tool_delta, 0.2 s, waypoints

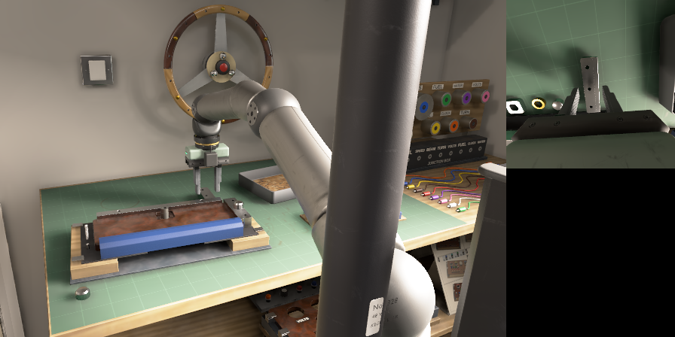R -117 437 1094, 0 100 0, 93 0 37, 44. Base. Camera 1333, 1 32 95, 100 -2 0

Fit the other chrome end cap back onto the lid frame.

R500501507499501501500 B500500500
